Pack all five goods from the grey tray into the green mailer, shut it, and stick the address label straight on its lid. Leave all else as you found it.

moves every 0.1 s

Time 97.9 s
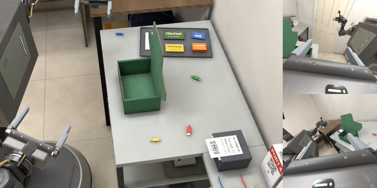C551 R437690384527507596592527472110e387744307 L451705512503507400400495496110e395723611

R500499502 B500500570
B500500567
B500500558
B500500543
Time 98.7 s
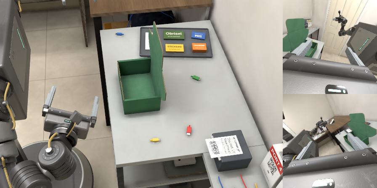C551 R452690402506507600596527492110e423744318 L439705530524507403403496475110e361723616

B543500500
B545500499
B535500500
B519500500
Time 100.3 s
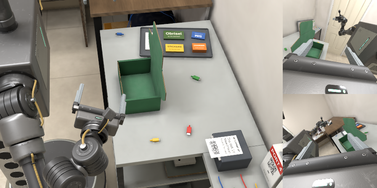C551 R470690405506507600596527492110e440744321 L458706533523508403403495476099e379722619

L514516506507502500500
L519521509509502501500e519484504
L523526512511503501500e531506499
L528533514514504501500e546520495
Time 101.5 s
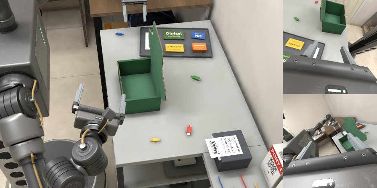C551 R470690405507507600596527492110e440744321 L494748551505563423400500494074e426711612

L539545522521505501500e549468476
L538543521520505501500e548470471
L535539519518504500500e542473471
L527530515514503500500e532478474
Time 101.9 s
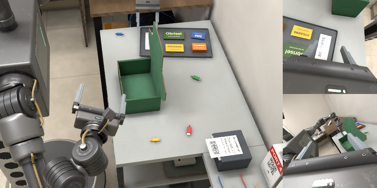C551 R470690405506507600596527492110e440744321 L507763559500580440400500500074e444699602

L518520511510502500500e522485482
L509510505e511493490
hold
hold
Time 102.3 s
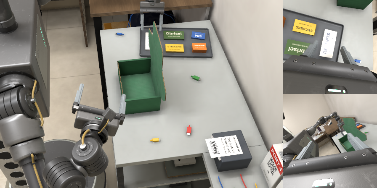C551 R470690405506507600596527492110e441744321 L510767561499584445400499502074e449695597

hold
hold
hold
L500505497
L500510494
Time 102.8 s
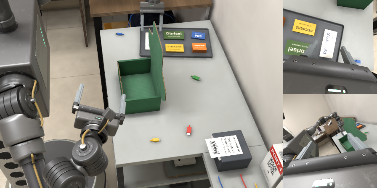C551 R470690405506507600596527492110e441744321 L510767561499584445400500501074e449696597

L500518490e501505499
L501522488500500499500
L500525489
L500523493500500499487
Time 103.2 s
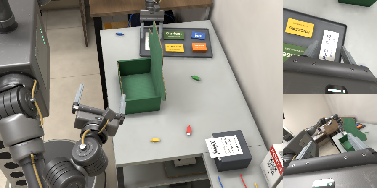C551 R470690405506507600596527492110e440744321 L511775557499584445400500502074e450699597

L500518497
L500514499
L500508500
hold
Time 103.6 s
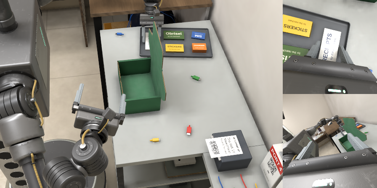C551 R470690405506507600596527492110e440744321 L511781556499583445400500502061e450702596

hold
hold
L500501500500500500493
hold
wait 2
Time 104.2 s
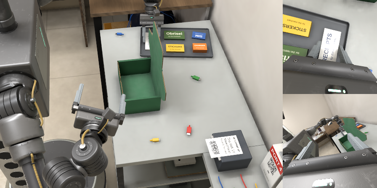C551 R470690405506507600596527492110e440744321 L511781556499583445400500502056e450702596

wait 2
L500495500500500500497
L500486500
L499470499
L495458496
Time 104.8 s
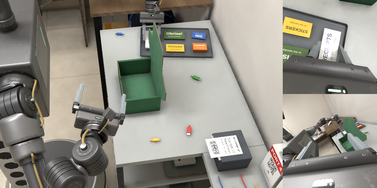C551 R470690405506507600596527492110e440744321 L511776556499583445400500502055e450700597

L484455487500498500500
L472460477500496500500
L462469468500495500500
L459476464500495500500
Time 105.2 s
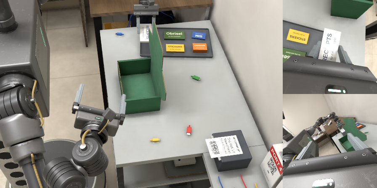C551 R470690405506507600596527492110e440744321 L504762550501584445400501498055e441694604

L461481457500495501500
L467485451500495501500
L477489445499496501500
L487492440499496500500
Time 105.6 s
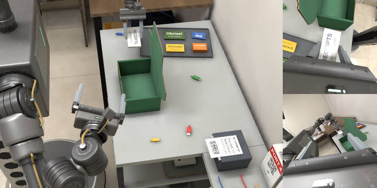C551 R470690405506507600596527492110e440744321 L489755531505584446400500491055e437695607

L498496439
L505499438500498500500e539497470
L509501438
L510501439500499500500
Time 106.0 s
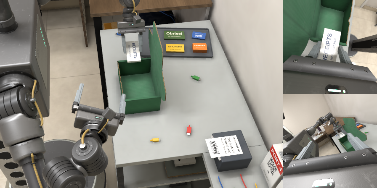C551 R470690405506507600596527492110e441744321 L490754508507584446401500488055e450694596

L510500439499499500500
L510501440499498500500
L510501443
L509501449
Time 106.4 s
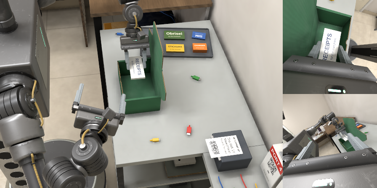C551 R470690405506507600596527492110e441744321 L494755485507584446401500486055e465695579

L507500462500499500500
L504500474
L501500488
hold
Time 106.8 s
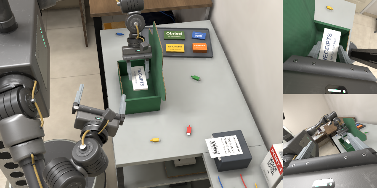C551 R470690405506507600596527492110e441744321 L496755473508584446401500485055e471695569

hold
hold
hold
L500505500
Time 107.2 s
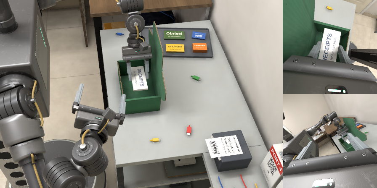C551 R470690405506507600596527492110e441744321 L496755473508584446401500485055e471695569

L501512500
L501524500
L501534500499499499500
L501544500
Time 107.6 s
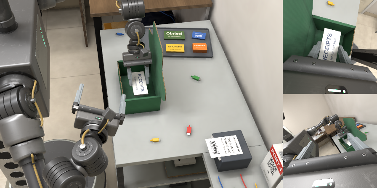C551 R470690405506507600596527492110e441744321 L496765473509584446401500485055e471701569

L501545500e499530499
L500538501e499523498
L500528500500500500514
L500519500
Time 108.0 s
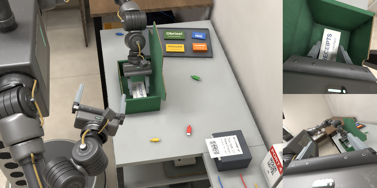C551 R470690405506507600596527492110e440744321 L497778473509583445401500484065e470711569

L500513500
L499507500
hold
L500500500
hold
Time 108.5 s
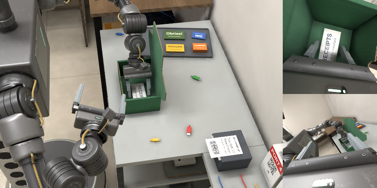C551 R470690405506507600596527492110e440744321 L497781473509583446401500484069e470713568

hold
L500493501
L500485502
L500469503
L498457506
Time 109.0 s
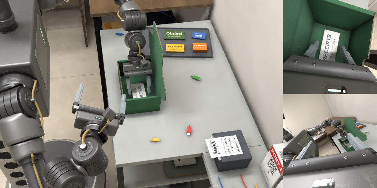C551 R470690405506507600596527492110e440744321 L497778474509583445401500484069e470710569

L498448512500499500500
L496448521500497500500
L495460535500494500500
L493475549500490500500
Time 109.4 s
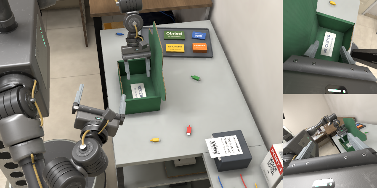C551 R470690405506507600596527492110e440744321 L495757481511583446402501481069e467698576

L491490559500488501500e464491549
L491496562499487500500
L491500563500487500500
L493501562500487500500
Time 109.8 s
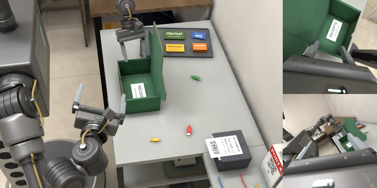C551 R470690405506507600596527492110e440744321 L492755504520583448406501465069e451696595

L497502562500485500500
L502503562499483500507
L509504559500481500500
L515505555500480500500
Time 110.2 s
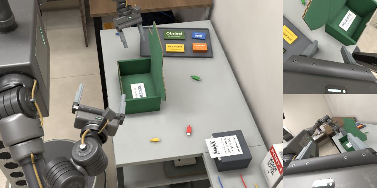C551 R470690405506507600596527492110e440744321 L492755524530583452414500448076e434698608

L522506547500479500500e478501513
L527508541500479500500
L532508534500478499500
L534509530500478499500
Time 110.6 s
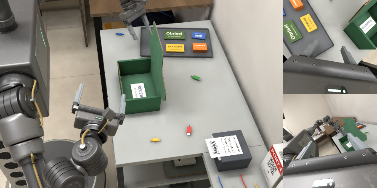C551 R470690405506507600596527492110e440744321 L502758543543582463434500425076e428699612

L536509527500479499500
L537510526500479500500
L537510525500479499500
L537509525500478499500
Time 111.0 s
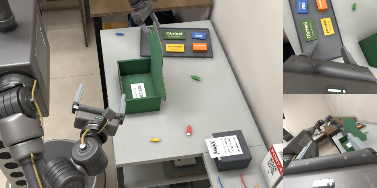C551 R470690405506507600596527492110e440744321 L515762554552582476457500410076e432701609

L537509525500478499500
L536509525500478499500
L534509524500479499500e520501487
L531508522500482499500
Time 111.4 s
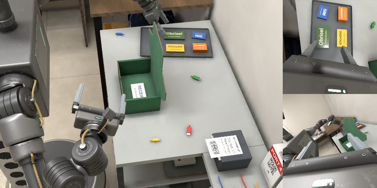C551 R470690405506507600596527492110e440744321 L529765563557582491484500401076e439703605

L523505515500487499500
L515503510500491500500
L507501505
hold
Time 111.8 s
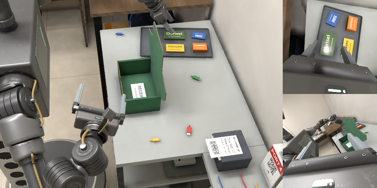C551 R470690405506507600596527492110e440744321 L536767568558581499498500400076e444703602

hold
hold
L503505500
L506510500500499499500
L510519500
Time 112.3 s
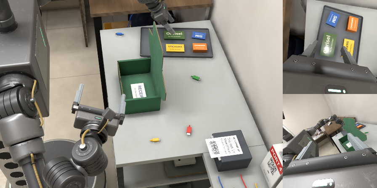C551 R470690405506507600596527492110e440744321 L536768568558581499498500400076e445704601

L512524500
L510525500
L506522500501500500487
L503518500
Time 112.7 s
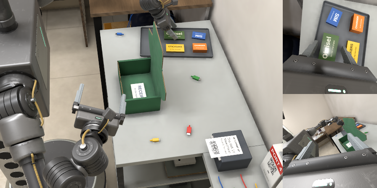C551 R470690405506507600596527492110e440744321 L541777568559581499499500400076e447709599

L501514500
L500508500
hold
L499502501
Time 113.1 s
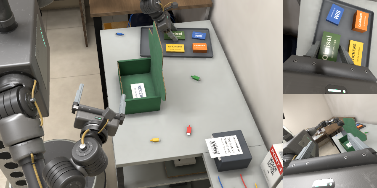C551 R470690405506507600596527492110e440744321 L541781568559581500499501400063e447711598

hold
L499502501500500500492
hold
hold
hold
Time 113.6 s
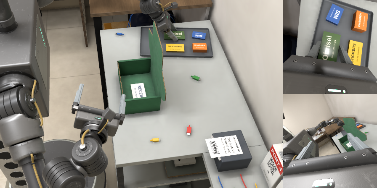C551 R470690405506507600596527492110e440744321 L541781568559581500499500400058e447711598

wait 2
L500496501500500501497
L499488500
L499472499500501500500
L496460498500503500500
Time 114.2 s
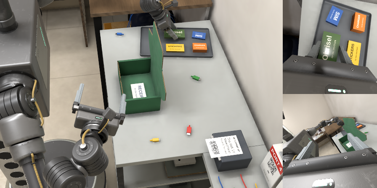C551 R470690405506507600596527492110e440744321 L541777568559581499499500400058e447709599

L486458493500508500500
L475466487500514501500
L467478483500519501500
L465487481500520500500
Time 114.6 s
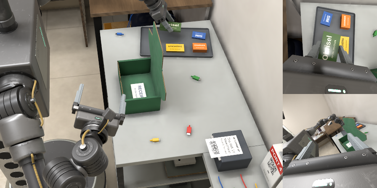C551 R470690405506507600596527492110e440744321 L535764565558581492487500401058e442702603

L464492480500521500500e477493516
L464493480500521500500
L463492480500522501500
L463492481499521501500
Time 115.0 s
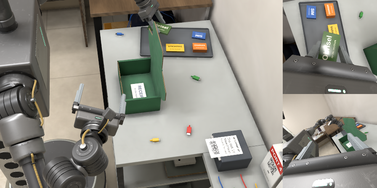C551 R470690405506507600596527492110e440744321 L521761558554581478461501408058e433700609

L463492481499521501500
L463493481499521501500
L463493480500521500500
L463493479500521500500
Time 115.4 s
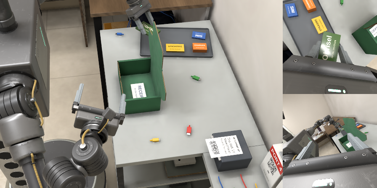C551 R470690405506507600596527492110e440744321 L506758549544581462435500424058e426699613

L465493476500521500500
L468493471500522501500
L472494462500521501500
L476494454499521501500e519494491
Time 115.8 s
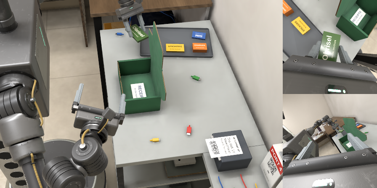C551 R470690405506507600596527492110e440744321 L493755539532582452417500445057e425698613

L483496446499519501500e530493485
L490497442500517500500
L498499439500514500500
L503499440500511500500
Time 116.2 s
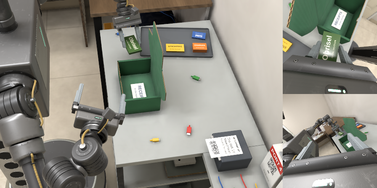C551 R470690405506507600596527492110e440744321 L489754521521582446407500463057e439696605

L507500440499509500500
L510500441499508500500
L511501441500507500500
L511501442500507500500
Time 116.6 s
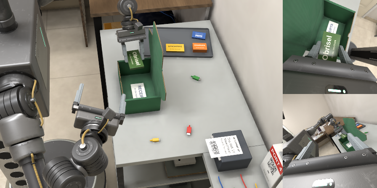C551 R470690405506507600596527492110e440744321 L492754495513582444403499476057e457697590

L510501445500507500500e535497454
L509501450499506500500
L507500463500504500500
L504500476500503500500
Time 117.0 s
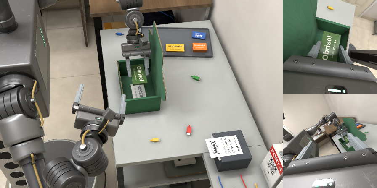C551 R470690405506507600596527492110e440744321 L495755478509581443401499483057e468696574

L502499490
hold
hold
L500500500
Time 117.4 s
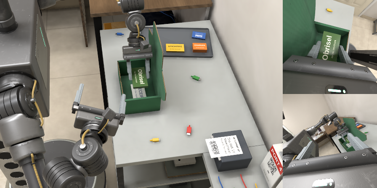C551 R470690405506507600596527492110e440744321 L496755473508582443401499485057e470696571

hold
L500503500
L500507500
L500516500499499499500
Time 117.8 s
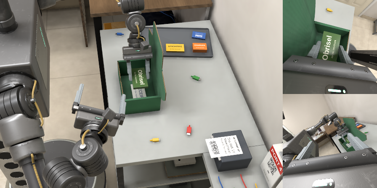C551 R470690405506507600596527492110e440744321 L496755473508582443401499485057e470697571

L500527500
L500536500
L500540500500500499500
L500537499
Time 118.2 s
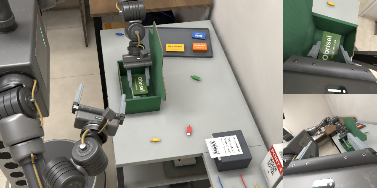C551 R470690405506507600596527492110e440744321 L497768473509581442401500484057e470706571

L500530500
L500521500500500500513
L500515500
L499509500
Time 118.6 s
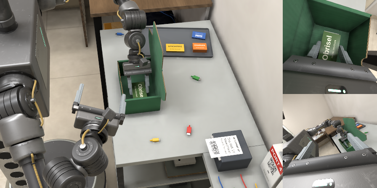C551 R470690405506507600596527492110e440744321 L496777473509581442401500485057e469713571

L500504500
hold
hold
hold
L500493501
